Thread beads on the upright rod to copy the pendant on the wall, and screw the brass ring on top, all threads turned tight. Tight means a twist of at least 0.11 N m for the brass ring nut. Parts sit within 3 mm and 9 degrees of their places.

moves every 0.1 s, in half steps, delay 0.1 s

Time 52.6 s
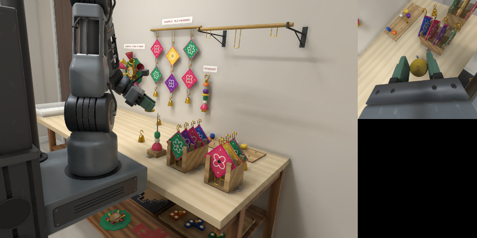C515 R477553480583556505506500400041e438464417

R543502507
R530506505
R516510504
R506512500
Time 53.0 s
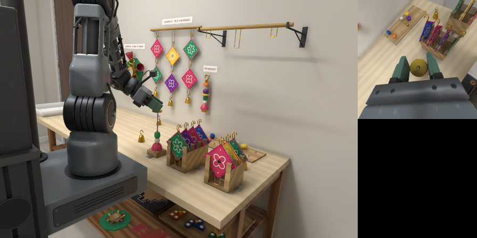C515 R484554481583556505506500400041e440465419

R500512500
R500512500
R500510500
R500504500
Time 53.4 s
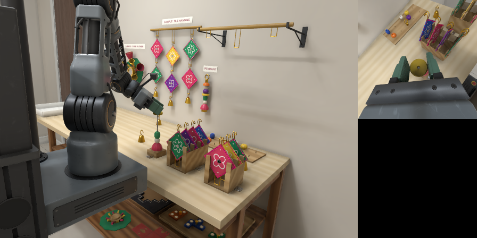C515 R484557481583556505506500400041e440465421

hold
hold
R500522500
R500546500
R500564502
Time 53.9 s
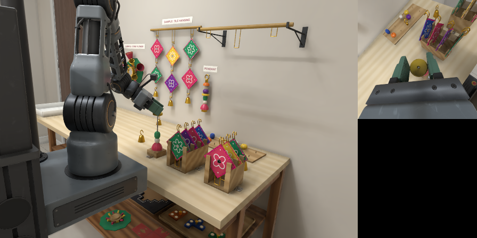C515 R484560481583556505506500400041e440466426

R500566500
R500560500
R500548500500502500517
R500528500
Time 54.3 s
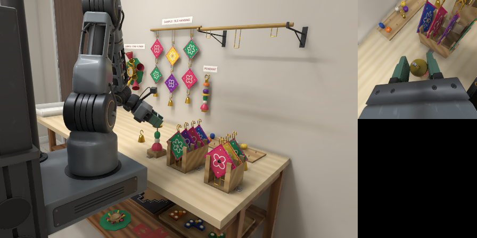C515 R484573481583556505506500400041e440471438

R500510500500500500500
hold
hold
hold
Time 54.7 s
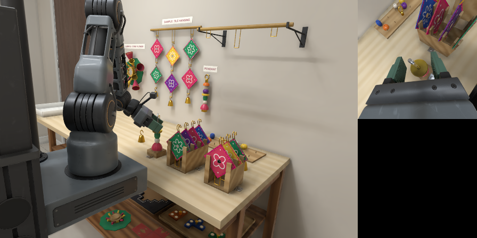C515 R484575481583556505506500400058e440471439

hold
hold
R496474499
R494446500
R491420498
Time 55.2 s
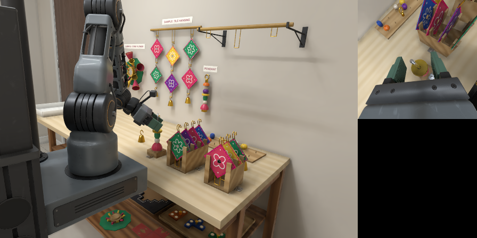C515 R483570481583556505506500400058e440469434

R492410500
R500408500
R517416502500504502488
R554448511501510504500
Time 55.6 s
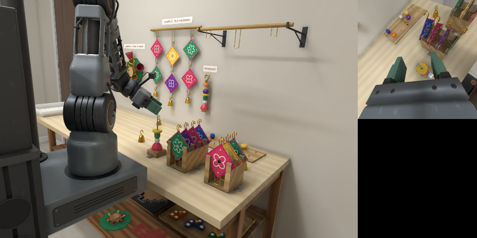C515 R483551482582557504505500400058e440464417

R589480516499514504500
R606504520499516504500
R608510520501516504500
R608514520501516506500
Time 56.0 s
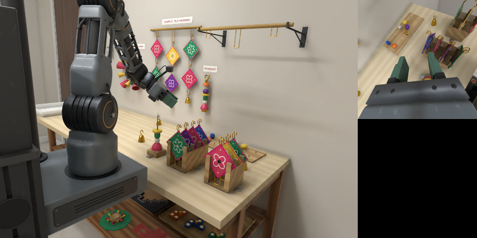C515 R503550485580560495494500400046e444466424

R608518520501516506500
R608524520501516506500
R604530521501516506500
R604534519501516504500
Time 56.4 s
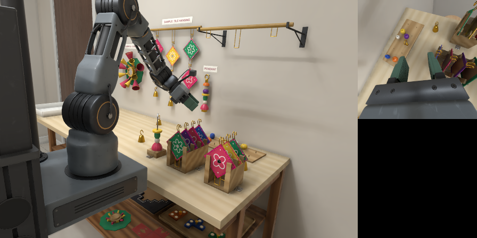C515 R525554489576564486482500402046e455471435

R604538519501514504500
R602542519501514506500
R600546520501516506500
R598550518501516506500
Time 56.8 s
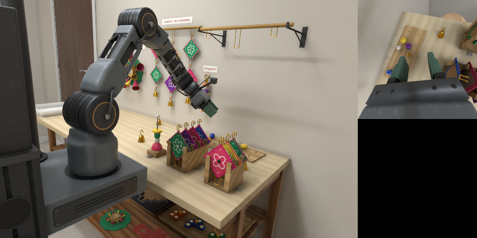C515 R547562493571567478471500404046e469482446

R596554519503516505500
R593560517503516505500
R587568517503516505500
R576578513503518505500
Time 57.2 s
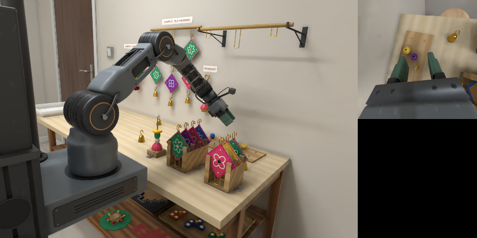C515 R566574496565571471459500409046e483499454

R561586511503518505500
R537580507503512503500
R516566504502506501500
R502536501
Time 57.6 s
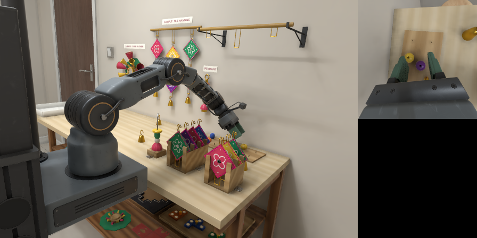C515 R574590497560573467451500413046e490516459

R500516500500502500500
hold
hold
hold
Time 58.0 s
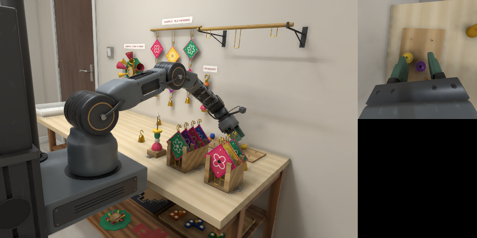C515 R574592497559573466450500413046e491518459

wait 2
R498512500
R496524501
R498534500
R500532500
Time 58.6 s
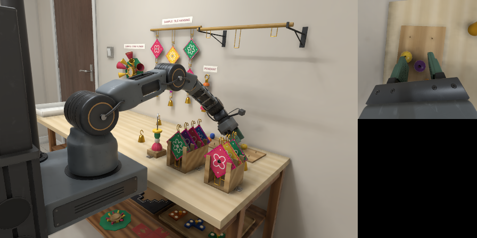C515 R574596498559573466450500413046e491520460

R500524498
R500516498500500500460
R500510500500500500460
R500506500500500500460
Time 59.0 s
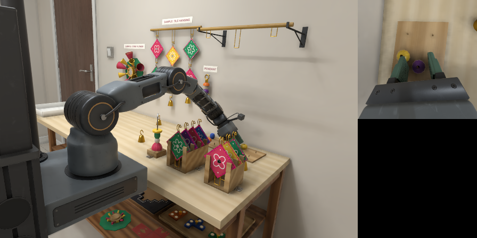C515 R574600497559573466450500413046e492523460

R500502500
R500500500500500500460
R500500500500500500467
hold
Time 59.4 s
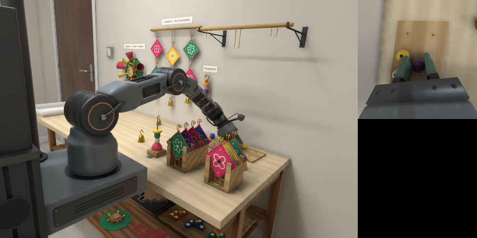C515 R574600497559573466450500413031e492523461

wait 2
R500474500
R496446499500496500500
R474424496500490500500
R448422491500484500500
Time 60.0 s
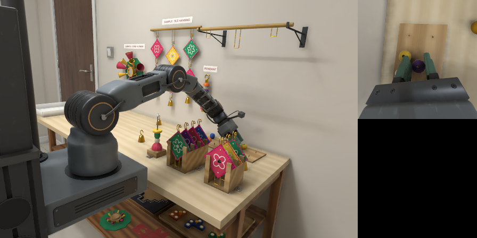C515 R573593497560573467452500412031e489514459

R424428487500482500500
R411438484500482502500
R404448481500482502500
R402452482500484500500
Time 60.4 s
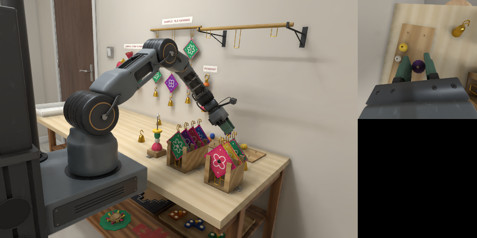C515 R557579495564573476464500407031e477491452

R400454480498484500500
R400456482498484500500
R400456480500482500500
R398458481500482502500
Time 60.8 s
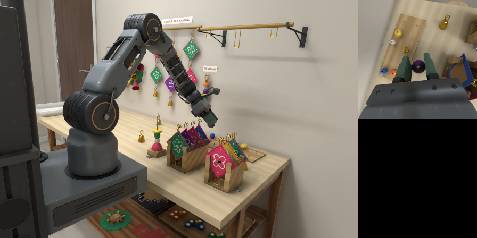C515 R536569491567573484476500403031e463477442

R398460481499484502500
R398462483498484500500
R398462483500482500500
R396464481500482500500
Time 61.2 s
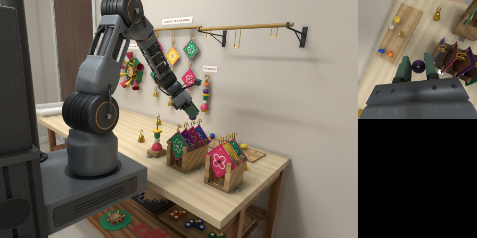C515 R515560487568573492489500401031e450468429

R396468481500484502500
R394472482499484502500
R394478482498482500500
R396484481500482500500
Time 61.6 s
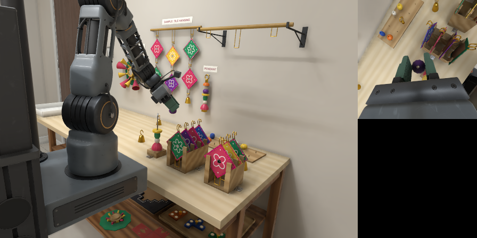C515 R493553483568573501501500400031e441464415

R416494487500486502500
R437500489500490502500
R466504496
R487502499
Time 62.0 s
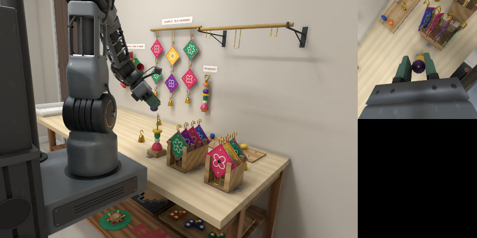C515 R477552480568573508511500401031e439464408

hold
hold
hold
hold
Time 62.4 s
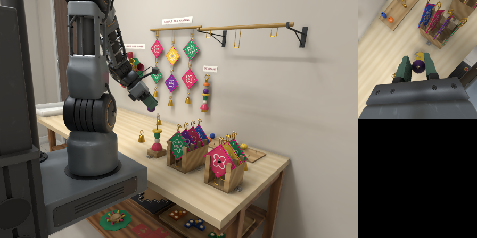C515 R477552480568573508511500401031e439464408

hold
R519498503
R537498507
R537500507
R522504505
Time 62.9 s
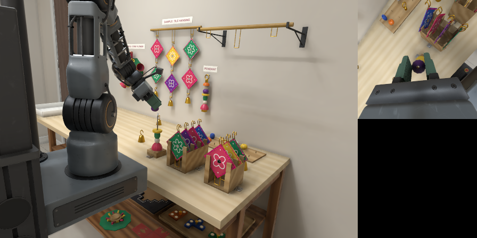C515 R482552481568573507511500401031e440464409

R509508504
R504512501
R502514500
R500512500
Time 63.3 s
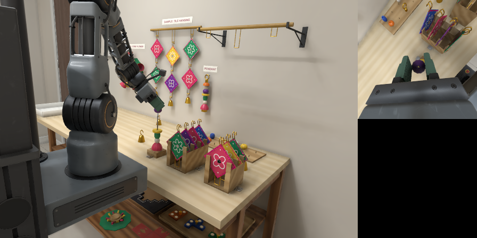C515 R484554481568573508511500401031e440464412

R500508500
hold
hold
hold
R498520500
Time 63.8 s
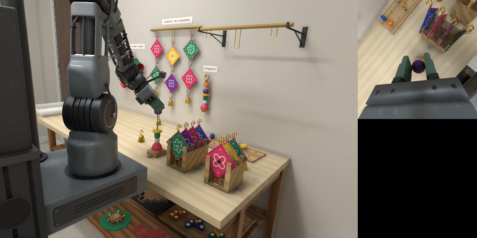C515 R484555481568573508511500401031e440464412

R498540500
R500554502
R500556502
R500554500
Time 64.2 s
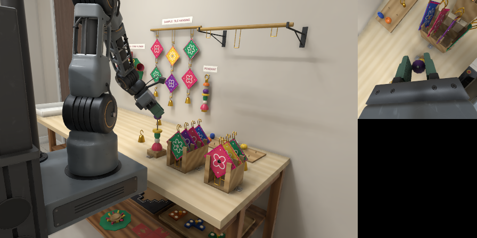C515 R484564482568573508511500401031e441465421

R500544500498500500519
R500526498
R500508500500500500500
hold
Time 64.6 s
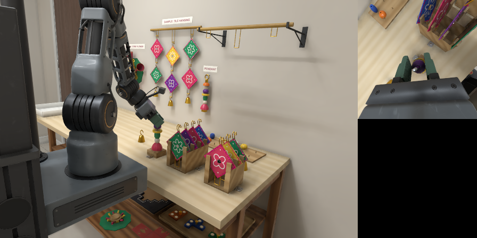C515 R484571481568573507511500401041e442467427

hold
hold
hold
hold
R498472499
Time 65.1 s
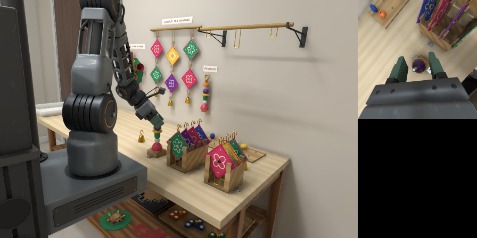C515 R484571481568573507511500401050e442466426

R493442498
R489416497
R494412500500500500486
R528440511500504498500
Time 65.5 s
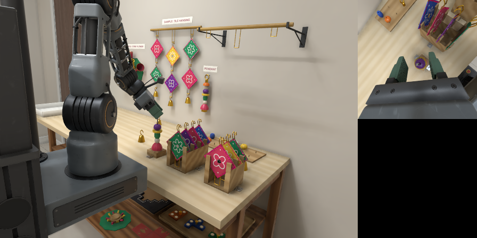C515 R482556481568573507511500401050e440464413

R566476522500510494500
R593512532500514492500
R601528532500516492500
R606538533500516494500
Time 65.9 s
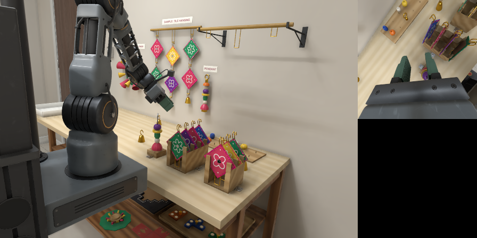C515 R499556487571570501502500400036e444466423

R606540535500516494500
R606540533500516492500
R606538533500516492500
R606540533500514492500
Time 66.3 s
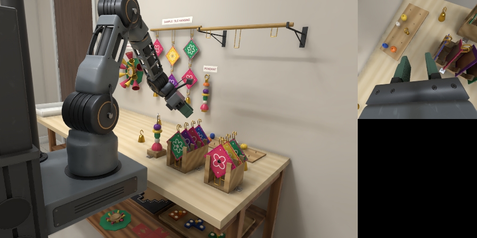C515 R520564493574567492490499400036e455473439

R606540535500514492500
R606542535500516492500
R606540533500516492500
R606542533499514490500
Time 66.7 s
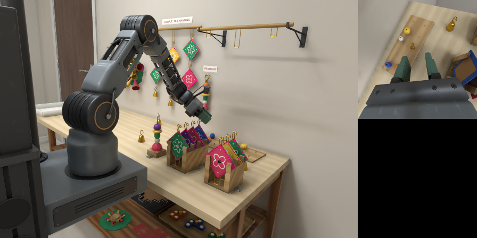C515 R542572500576563484479500402036e468486452

R604542533498514490500
R604544533498516492500
R602544534498516492500
R594542529498514492500
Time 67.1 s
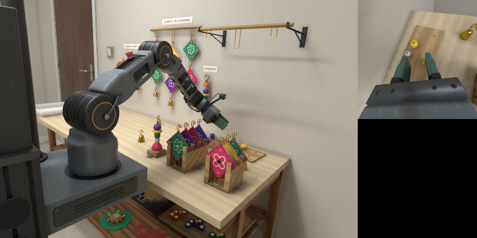C515 R561579506577559475469499405036e478501460

R583540526498512492500
R565542520500510494500
R545548513501508496500
R525542508499504496500
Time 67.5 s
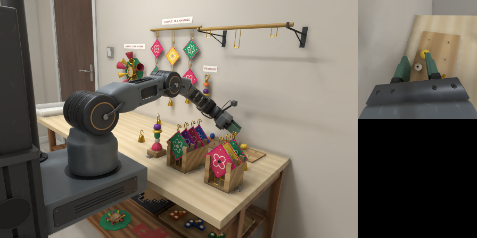C515 R577589511576555467460500408036e488531466

R509526504
hold
hold
hold
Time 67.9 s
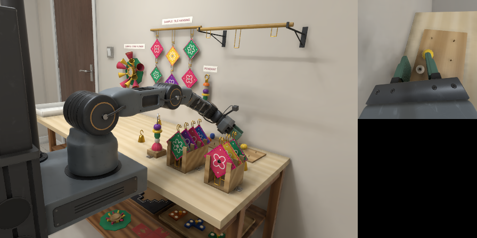C515 R578592511577554466460500408036e489537466

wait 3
R500512500
R501524498
R502532500
R502530500
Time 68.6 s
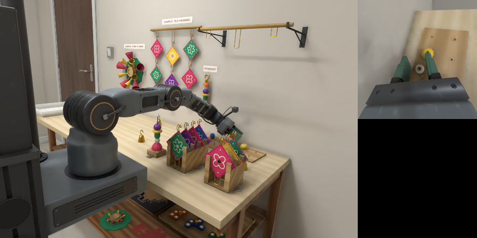C515 R578595511577554466460500408036e489539466

R500526500
R500518500500500500464
hold
R500504500
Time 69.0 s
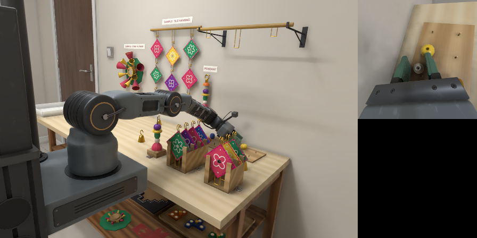C515 R579600511577554466460500408036e489545466

hold
R500502500
hold
hold
hold
